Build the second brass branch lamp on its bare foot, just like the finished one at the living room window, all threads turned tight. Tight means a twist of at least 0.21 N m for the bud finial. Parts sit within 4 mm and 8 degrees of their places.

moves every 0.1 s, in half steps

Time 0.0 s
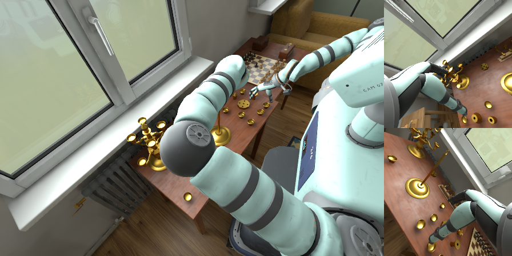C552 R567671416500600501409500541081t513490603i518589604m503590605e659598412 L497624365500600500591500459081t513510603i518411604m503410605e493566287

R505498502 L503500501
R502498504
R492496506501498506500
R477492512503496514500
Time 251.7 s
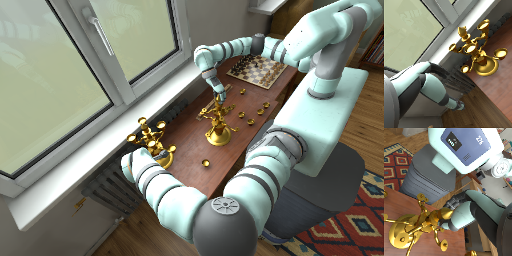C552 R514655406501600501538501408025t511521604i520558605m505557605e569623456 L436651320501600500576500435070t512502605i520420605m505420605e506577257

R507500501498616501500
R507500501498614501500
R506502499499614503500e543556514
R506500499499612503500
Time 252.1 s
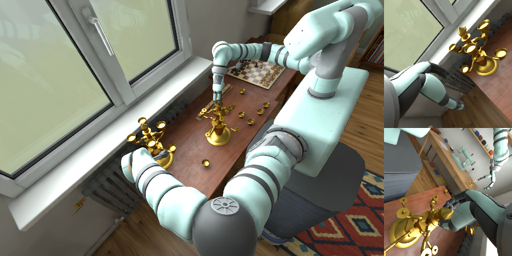C552 R514655406501600501454501411025t511521604i519558605m505557605e582637463 L436651320501600500576500435070t512502605i520420605m505420605e506577257

R506500499498592501500t505516496m500494498
R506500499498564501500
R504500500501534502500
R506500499501512502500
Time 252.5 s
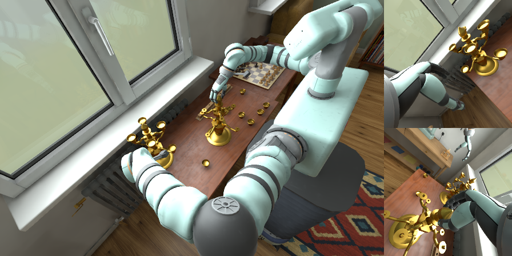C552 R514655406501600500417500445025t512521604i520558605m505558605e585640464 L436651320501600500576500435070t512502605i520420605m505420605e506577257

hold
hold
R505500497501476502500t503512497i500493498m500495498
R505500497501450502500t501504499i500498499m500498499
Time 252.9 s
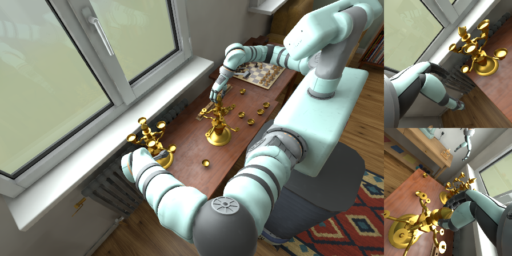C552 R514655406500600500420500440025t512521604i520559605m505558605e585640464 L436651320501600500576500435070t512502605i520420605m505420605e506577257

R506500499500424500500t499500500i500501500m500501500
R506500499500404500500t499499500m500501500
R505500497500394500500t500498500i500501500m500502500e445464477
R504500498498394501500t500497500i500502500m500502500
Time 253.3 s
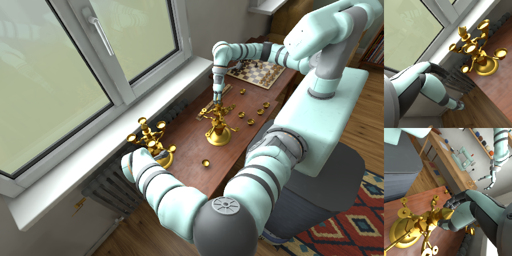C552 R514655406501600500474501403029t512519604i520560605m505560605e580634462 L436651320501600500576500435070t512502605i520420605m505420605e506577257

R504498498498394501500t500494500i500505500m500505500
R504498498501394502500t501494500i500504500
R504498498501394502500t501496500
R504500498501396502500t501499500
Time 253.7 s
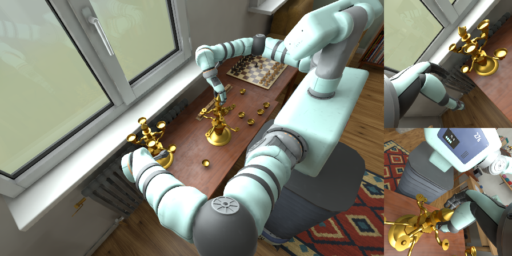C552 R514655406501600500552499415039t512513604i520565605m505565605e567619454 L436651320501600500576500435070t512502605i520420605m505420605e506577257

R506500499501396502500
R508498498501394502500
R508498498503394501500
R506500499503394501500
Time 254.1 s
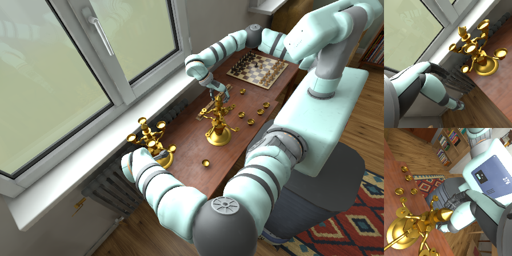C552 R514655406500600499597499477039t513513604i520565605m505565605e556601441 L436651320501600500576500435070t512502605i520420605m505420605e506577257

R506500499503394501500
R507500501501394502500
R505500502501394502500e490458449
R505500502503394501500
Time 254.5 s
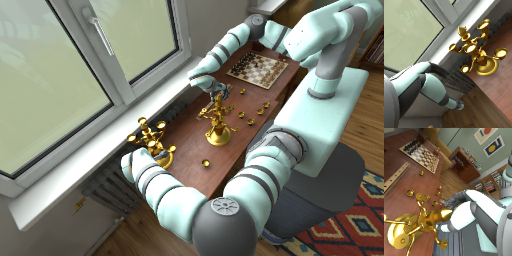C552 R514655406500600499584500554039t513513604i520565605m505565605e554588430 L436651320501600500576500435070t512502605i520420605m505420605e506577257

R507500501503394501500
R504500500500394500500
R504500500500396500500e516482514
R504500500500400500500
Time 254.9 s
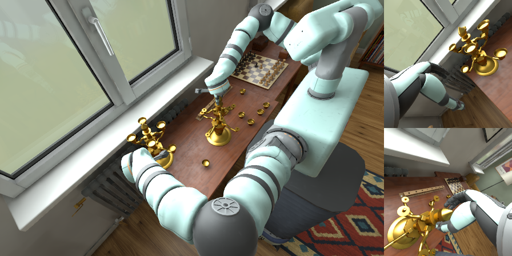C552 R514655406500600501519499598039t513513604i520565605m505565605e558580430 L436651320501600500576500435070t512502605i520420605m505420605e506577257

R504500500498420501500
R506500499498444501500
R504500498500472500500
R502500499500492500500
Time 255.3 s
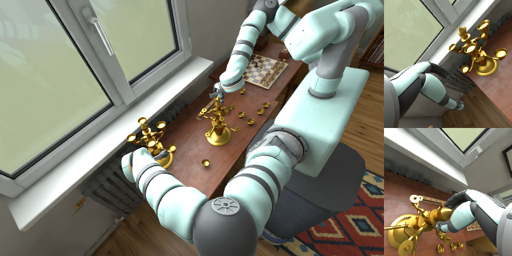C552 R514655406500600500475500597039t513513604i520565605m505565605e563577434 L436651320501600500576500435070t512502605i520420605m505420605e506577257

hold
hold
Rt500503500i500498500m500497500
Rt500505500i500495500m500495500
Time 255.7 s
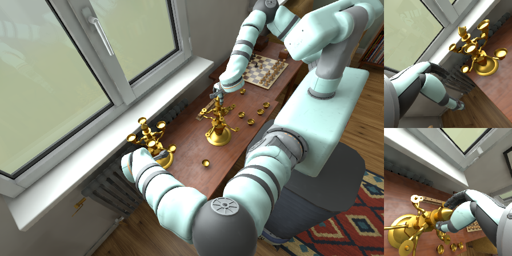C552 R514655406500600500474500597037t513515604i520564605m505564605e563577435 L436651320501600500576500435070t512502605i520420605m505420605e506577257

Rt500505500
R504500500500502500500t500505500i500495500m500495500
Rt500504500i500496500m501496500
R504500500500502500500t500501500i500499500m500499500
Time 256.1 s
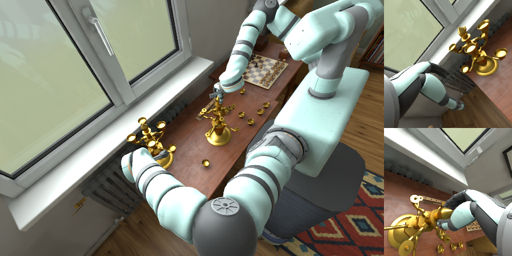C552 R514655406500600500475500597027t513519605i520559605m505559605e563577434 L436651320501600500576500435070t512502605i520420605m505420605e506577257

R504500500500504500500t500507498i500497499m500498499
R504500500500508500500t501514497i499495499m500495498
R504500500501528502500t501515496i499493499m500494498
R504500500501554502500t502516496i499492498m500493498
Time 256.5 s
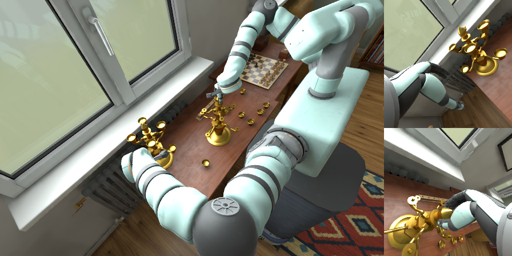C552 R514655406500600501491499600025t512521604i520558605m505558605e562577433 L436651320501600500576500435070t512502605i520420605m505420605e506577257

R504500500498584501500i499492498m500492498
R503502501498604501500
R504502500500612500500t502516496e461552477
R504500500500614500500t503516496
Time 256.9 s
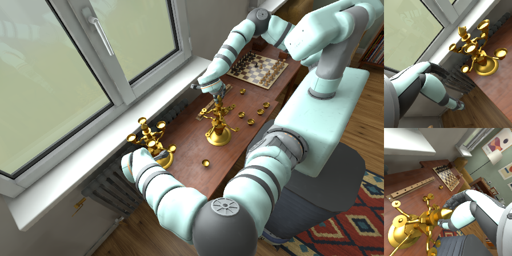C552 R514655406500600500564500577025t512521604i520558605m506558605e556583429 L436651320501600500576500435070t512502605i520420605m505420605e506577257

R505502502500614500500
R507502501500614500500
R508502498500612500500
R507502501500612500500e503580546
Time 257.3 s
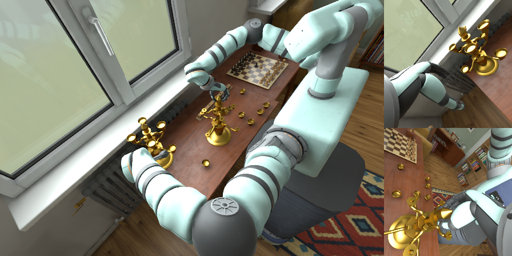C552 R514655406500600501600500501025t513521604i520558605m506558605e554594435 L436651320501600500576500435070t512502605i520420605m505420605e506577257

R507502501498614501500
R507502501500614500500
R507502501500614500500
R507502501500614500500
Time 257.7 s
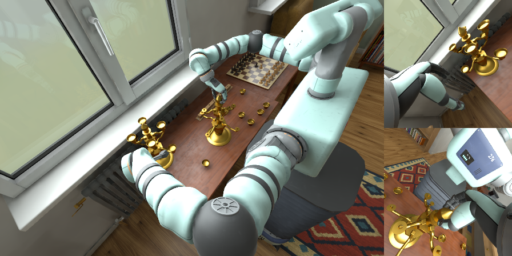C552 R514655406500600501565500424025t512521604i520558605m506558605e562614450 L436651320501600500576500435070t512502605i520420605m505420605e506577257

R507502501498614501500
R506502499498614501500
R504502500498614501500
R505502502501614502500t505515496m499493497e551564521
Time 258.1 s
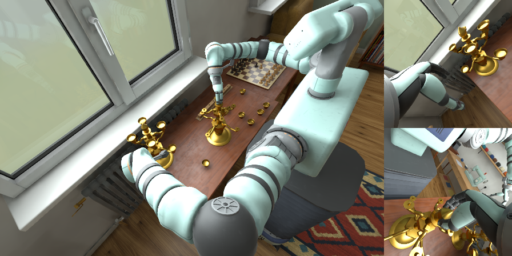C552 R514655406501600500484500401024t512521604i520558605m506558605e576631461 L436651320501600500576500435070t512502605i520420605m505420605e506577257

R506502499501614502500
R506502499499610503500
R506500499499590503500
R506500499499564503500
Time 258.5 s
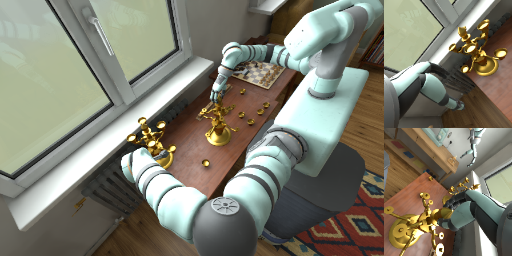C552 R514655406501600499422500438024t513521604i520558605m505558605e585639464 L436651320501600500576500435070t512502605i520420605m505420605e506577257

R504500498501534502500
R505500497
hold
hold
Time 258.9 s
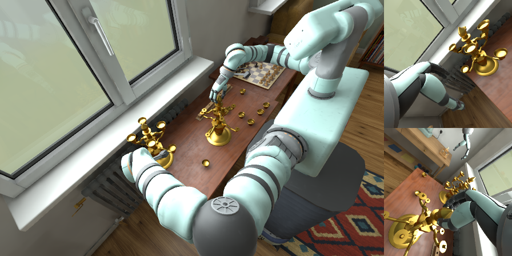C552 R514655406500600500416500446024t514521604i520558605m505558605e586639464 L436651320501600500576500435070t512502605i520420605m505420605e506577257

R505500497501476502500t501508498i500496499m500496499
R506500499500450500500t500501500i500500501m500500501
R506500499500424500500t500499500i500501500m500501500
R504502498501404502500t500498500i500501500m500501500
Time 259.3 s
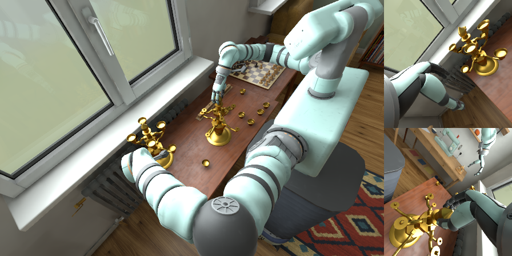C552 R514655406501600500447500415028t514520604i520560606m504560605e584638464 L436651320501600500576500435070t512502605i520420605m505420605e506577257

R504500498500396500500t500498500i500502499m500502499e442466476
R504500498500394500500t500497500i500503500
R504500498498394501500t499495500i500504500m501505500
R504498498498394501500t499495500
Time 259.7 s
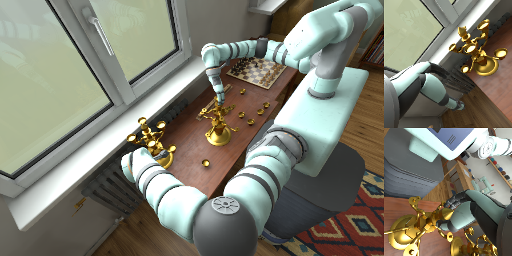C552 R514655406501600499524499403035t514516604i520564605m505563605e573628459 L436651320501600500576500435070t512502605i520420605m505420605e506577257

R504498498501394502500
R506498499501396502500m500501500
R506498499501396502500
R506500499501394502500t499500500
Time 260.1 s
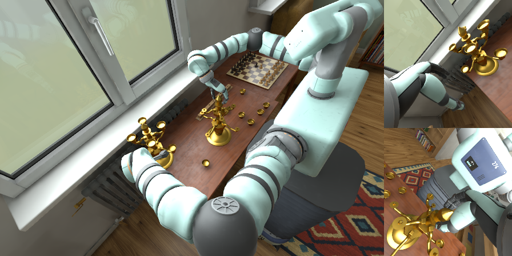C552 R514655406501600499586499449039t513513604i520565605m505565605e561610448 L436651320501600500576500435070t512502605i520420605m505420605e506577257

R508500498503394501500
R508500498503394501500
R506500499504394503500
R505500502502394504500
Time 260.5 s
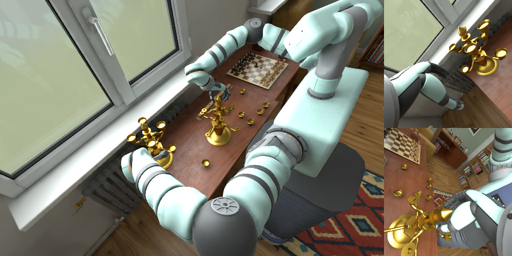C552 R514655406500600499596500526039t513513604i520565605m505565605e554594434 L436651320501600500576500435070t512502605i520420605m505420605e506577257

R505500502501392502500
R507500501503394501500e496468466
R506500499503394501500
R504500500500394500500
